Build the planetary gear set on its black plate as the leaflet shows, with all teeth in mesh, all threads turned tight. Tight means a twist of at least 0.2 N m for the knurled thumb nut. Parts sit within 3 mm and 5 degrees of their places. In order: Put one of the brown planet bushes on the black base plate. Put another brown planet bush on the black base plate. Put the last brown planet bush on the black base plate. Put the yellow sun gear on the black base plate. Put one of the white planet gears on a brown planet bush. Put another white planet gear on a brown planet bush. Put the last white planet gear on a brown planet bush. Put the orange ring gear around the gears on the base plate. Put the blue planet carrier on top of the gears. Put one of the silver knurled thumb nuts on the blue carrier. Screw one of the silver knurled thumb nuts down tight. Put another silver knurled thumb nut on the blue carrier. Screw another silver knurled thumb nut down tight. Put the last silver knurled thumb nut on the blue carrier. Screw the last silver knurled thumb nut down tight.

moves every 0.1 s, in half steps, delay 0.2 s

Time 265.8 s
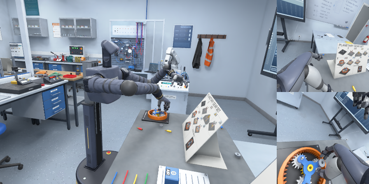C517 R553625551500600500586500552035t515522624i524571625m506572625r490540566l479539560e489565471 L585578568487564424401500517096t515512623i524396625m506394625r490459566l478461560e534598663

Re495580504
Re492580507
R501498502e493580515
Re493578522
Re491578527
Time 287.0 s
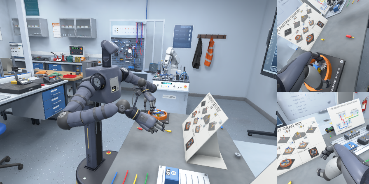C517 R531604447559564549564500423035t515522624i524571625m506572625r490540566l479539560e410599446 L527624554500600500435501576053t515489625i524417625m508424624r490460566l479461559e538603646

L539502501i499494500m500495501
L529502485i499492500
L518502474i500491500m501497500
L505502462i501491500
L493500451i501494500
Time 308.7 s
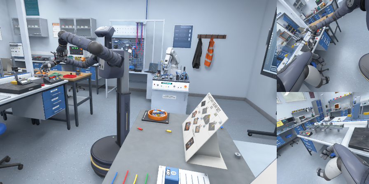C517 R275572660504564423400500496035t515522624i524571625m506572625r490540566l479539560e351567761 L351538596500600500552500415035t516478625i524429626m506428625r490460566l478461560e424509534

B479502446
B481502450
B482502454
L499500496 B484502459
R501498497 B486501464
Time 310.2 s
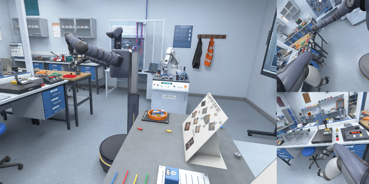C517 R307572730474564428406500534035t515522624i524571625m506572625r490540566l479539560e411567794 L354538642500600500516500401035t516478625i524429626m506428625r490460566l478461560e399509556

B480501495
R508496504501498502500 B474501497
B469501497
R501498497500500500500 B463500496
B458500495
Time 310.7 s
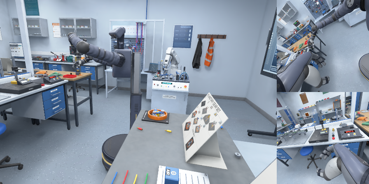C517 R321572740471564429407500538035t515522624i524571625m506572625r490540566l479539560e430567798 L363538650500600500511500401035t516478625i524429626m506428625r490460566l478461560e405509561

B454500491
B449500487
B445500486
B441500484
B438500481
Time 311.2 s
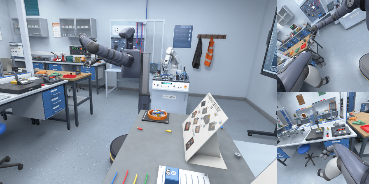C517 R351572751467564431410500544035t515522624i524571625m506572625r490540566l479539560e465567802 L387538658500600500505500400035t515478625i524429626m506428625r490460566l478461560e425509568

B435500478
R503500501 B433500476
B431500475
R503498501 B430500473
B429500471
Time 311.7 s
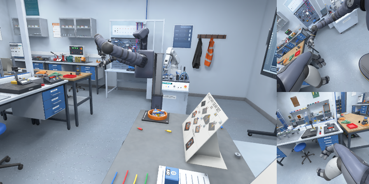C517 R394572764461564434414500552035t515522624i524571625m506572625r490540566l479539560e513567804 L422538668500600500496500400035t515478625i524429626m506428625r490460566l478461560e452509574

B428501470
B428501469
B429501470
L500500500 B430501471
B432501471
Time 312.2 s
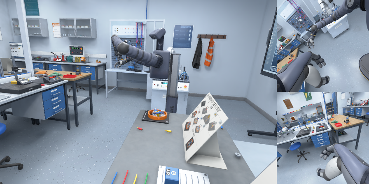C517 R445572774454564439420500561035t515522624i524571625m506572625r490540566l479539560e568567802 L462538676500600500485500401035t516478625i524429626m506428625r490460566l478461560e481509580

B434501472
B437501474
B440501475
B443501476
B447501478
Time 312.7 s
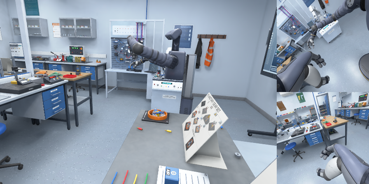C517 R493571779447564444427500568035t515522624i524571625m506572625r490540566l479539560e617567794 L500538680500600500475500403035t516478625i524429626m506428625r490460566l478461560e508509582

B451501480
R497502499 B456500483
R495502498 B461500485
L495502498 B466500485
B472500487
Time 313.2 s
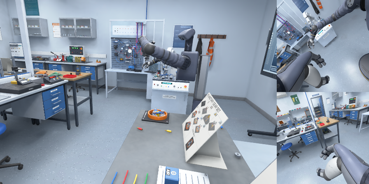C517 R528572779443564448432500574035t515522624i524571625m506572625r490540566l479539560e651567786 L528537680500600500468500405035t516478625i524429626m506428625r490460566l478461560e528509582

L498500501 B478500490
B483500493
B489500496
hold
B499500503
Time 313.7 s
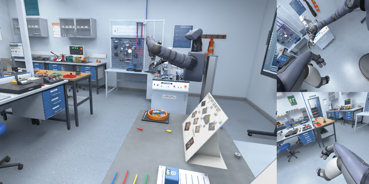C517 R545572779441564450435500576035t515522624i524571625m506572625r490540566l479539560e666567781 L541537679500600500464500407035t516478625i524429626m506428625r490460566l478461560e536509582

R496502501 B500500511
B500500520
B500500528
R501498496 L501500496 B500500535
R499498496 B500500543
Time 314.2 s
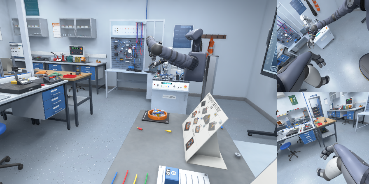C517 R541572775443564448433500574035t515522624i524571625m506572625r490540566l479539560e660567782 L540538675500600500467500405035t515478625i524429626m506428625r490460566l478461560e540509576

R497500497 B500500550
L499500498 B500500556
B500500561
R501498497 B500500566
B500500571
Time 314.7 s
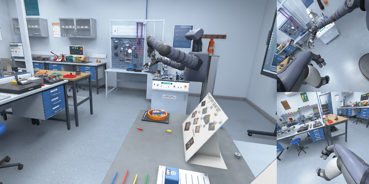C517 R519572752454564439420500560035t515522624i524571625m506572625r490540566l479539560e633567781 L537538654500600500486500401035t516478625i524429626m506428625r490460566l478461560e556509555

L501500497 B500500575
R499500498 B501500578
B501500579
B500500581
B500500581
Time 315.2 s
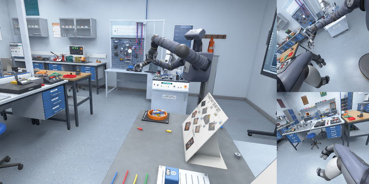C517 R494572710473564428406500535035t515522624i524571625m506572625r490540566l479539560e594567770 L539538621500600500514500401035t515478625i524429626m506428625r490460566l478461560e587509532

B500500580
B500500579
B500500577
B500500573
B500500569
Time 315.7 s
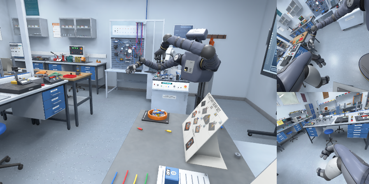C517 R482572660497564423400500505035t515522624i524571625m506572625r490540566l479539560e560567747 L553538589500600500544500410035t516478625i524429626m506428625r490460566l478461560e625509518

B500500564
R501498502 B500500559
B500500553
B500500546
R499500503 B500500538
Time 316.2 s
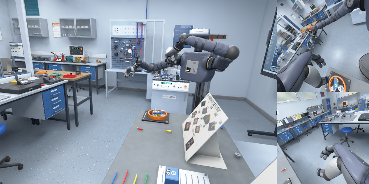C517 R485572618516564425402500480035t515522624i524571625m506572625r490540566l479539560e538567723 L570538567500600500565500424035t515478625i524429626m506428625r490460566l478461560e656509516

L499498503 B500500531
B500500523
L499500503 B500500515
R499500504 B500500507
L498500501
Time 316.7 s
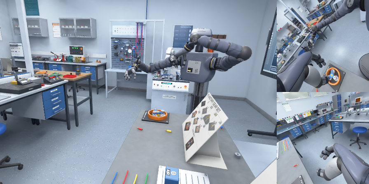C517 R489572597525564427405500468035t515522624i524571625m506572625r490540566l479539560e531567710 L581538557500600500574500432035t516478625i524429626m506428625r490460566l478461560e670509518

hold
hold
hold
hold
R500502500 L500502500
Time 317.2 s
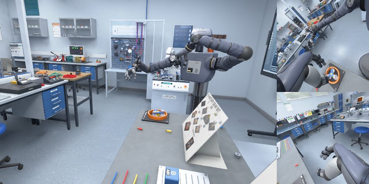C517 R490572597525564428406500467035t515522624i524571625m506572625r490540566l479539560e531567711 L581538557500600500574500433035t516478625i524429626m506428625r490460566l478461560e670509518

R500510500e500510500 L500510500e500510500
R500524500e500526500 L500524500e500526500
R500538500e500538500 L500538500e500538500
R500546500e503544501 L500548500e502544499
R500550500e503544501 L500550500e501546497
R502544499e501540502 L502544499e500542500
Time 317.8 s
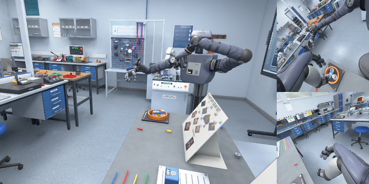C517 R489578597525564428406500467035t515522624i524571625m506572625r490540566l479539560e531574711 L581544557500600500574500433035t515478625i524429626m506428625r490460566l478461560e670517518

R502542499e500540500 L502540499e500540500
R500538500e500540500 L500540500e500540500
R500538500e500540500 L500540500e500540500
R500536500e500540500 L500538500e500538500
R500538500e500540500 L500536500e500538500
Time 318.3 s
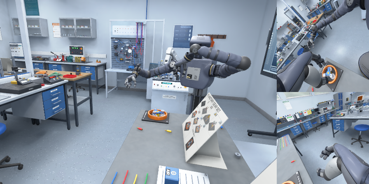C517 R490591597525564428406500467035t515522624i524571625m506572625r490540566l479539560e531586711 L581557557500600500574500433035t516478625i524429626m506428625r490460566l478461560e670529517

R500538500e500538500 L500536500e500538500
R500536500e500538500 L500536500e500538500
R500534500e500536500 L500536500e500536500
R500528500e497534499 L500528500e501532502
R500514500e497524499 L500514500e499522503
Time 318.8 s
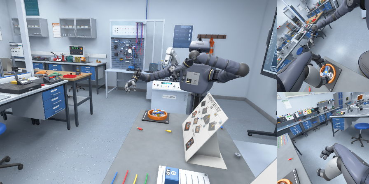C517 R489601597525564428406500467035t515522624i524571625m506572625r490540566l479539560e531596711 L581567557500600500574500433035t516478625i524429626m506428625r490460566l478461560e670539517

hold
hold
L503500501
hold
hold
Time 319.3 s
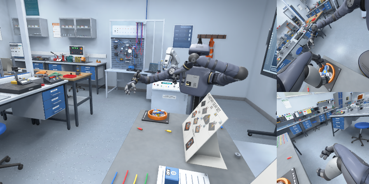C517 R489604597525564428406500467035t515522624i524571625m506572625r490540566l479539560e531599710 L581570557500600500574500433035t516478625i524429626m506428625r490460566l478461560e670542518

L507496489500496500500t499504500i500496500m500497500
L520488474500490500500
L537478455500484500500
L550472437500478500500t500501500
R502500499 L554468427500474500500e571496502
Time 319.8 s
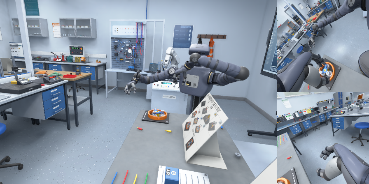C517 R489604597525564428406500467035t515522624i524571625m506572625r490540566l479539560e531599710 L584568553500600500577500437041t515481625i524425626m506425625r490460566l478461560e676542517

L557468424500472500500e570496506
L559468421500470500500e567500508
L560470419499470498500
L559472417499470498500
L559476417500470500500
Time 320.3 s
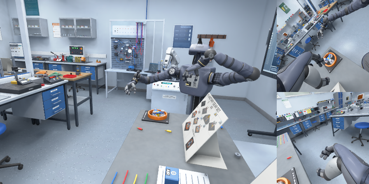C517 R489604597525564428406500467035t515522624i524571625m506572625r490540566l479539560e531600710 L599559532500600501591501459042t515482625i524425626m506425625r490460566l478461560e695542519

L559480417500470500500
L559482417497470499500e540504511
L556486414497468499500e534500511
L556492414500468500500e529506509
L553502413500468500500e526510508
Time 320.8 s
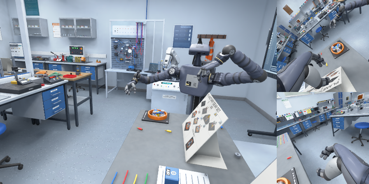C517 R489604597525564428406500467035t515522624i524571625m506572625r490540566l479539560e531600710 L616554509500600500599500488042t515482625i524425626m506425625r490460566l478461560e706545521

L553514411499466498500
L547530413499466498500
L538546418497468499500
L530560423498470501500
L524570425500470500500
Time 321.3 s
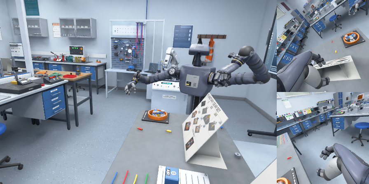C517 R490604597525564428406500467035t515522624i524571625m506572625r490540566l479539560e531600710 L630558485500600501598500520042t515482625i524425626m506425625r490460566l478461560e713549523

L520576431499472498500
L517580434498474501500e508518499
L514582438498474501500e509518501
L512584440498474501500e504518499
L509586443498476501500
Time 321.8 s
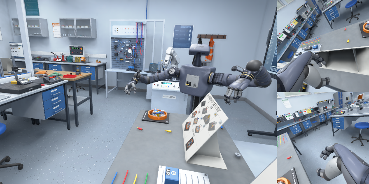C517 R489604597525564428406500467035t515522624i524571625m506572625r490540566l479539560e531599710 L636578465500600501589500545042t515482625i524425626m506425625r490460566l478461560e715555522

L507588444500476500500
L505588445500476500500
L506588447498478501500
L505590449498478501500
L503590450498478501500
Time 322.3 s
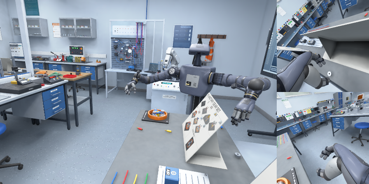C517 R489604597525564428406500467035t515522624i524571625m506572625r490540566l479539560e531599710 L639602449500600501576499565042t515482625i524425626m506425625r490460566l478461560e712561520

L502584452498480501500e465518485
L501572461500482500500e465514487
L500554470497486499500e470516488
L499540479498490501500e479512495
L500524487
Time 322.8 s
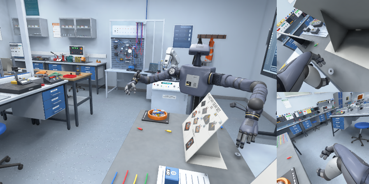C517 R489604597525564428406500467035t515522624i524571625m506572625r490540566l479539560e531599710 L640625436500600501563499578042t515482625i524425626m506425625r490460566l478461560e703566517

hold
hold
hold
hold
hold
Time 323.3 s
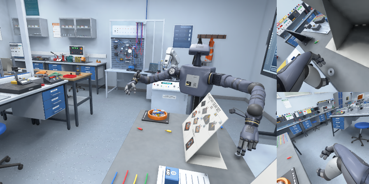C517 R489604597525564428406500467035t515522624i524571625m506572625r490540566l479539560e531600710 L640629434500600500560500580042t515482625i524425626m506425625r490460566l478461560e702567516

L502500499
hold
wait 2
L498510505
L495522510499498498500
L494528513
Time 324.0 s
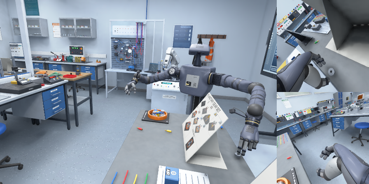C517 R489604597525564428406500467035t515522624i524571625m506572625r490540566l479539560e531600710 L640630434500600500560500580042t515482625i524425626m506425625r490460566l478461560e702568516

L493530511
L496526506
L497518503
L499510503
hold
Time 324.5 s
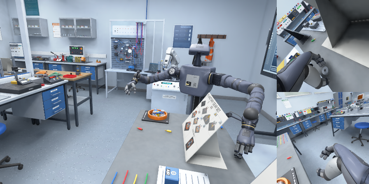C517 R489604597525564428406500467035t515522624i524571625m506572625r490540566l479539560e531600710 L639637436500600500560500580042t515482625i524425626m506425625r490460566l478461560e702570516

hold
Lt500495500i500505500m500504500
Lt500494500i500506500m500505500
Lt500494500i500506500m500505500
Lt500495500i500506500m500505500
Lt500495500i500506500m500505500
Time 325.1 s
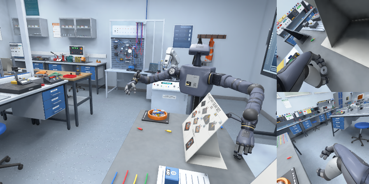C517 R489604597525564428406500467035t515522624i524571625m506572625r490540566l479539560e531600710 L639638437500600500560500580032t515477625i524430626m506430625r490460566l478461560e702570516

Lt500495500i500506500m501505500
Lt500495500i500507500m501505500
Lt500500499i500501500m500505500
Lt500497499i500503499m500501499
Lt501492498i499505498m500502498r500500499l501500499
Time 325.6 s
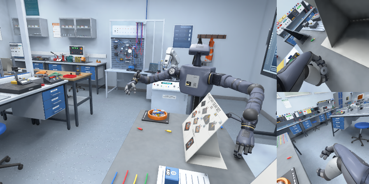C517 R489604597525564428406500467035t515522624i524571625m506572625r490540566l479539560e531600710 L638637437500600500560500580022t515473625i524436626m507436626r490460566l478461560e702570516

Lt501487497i499507498m500503498r500500497l501500497
Lt501489498i499505499
Lr500500497l501500497
Lt502490498i499506498r500500497l501499497
hold
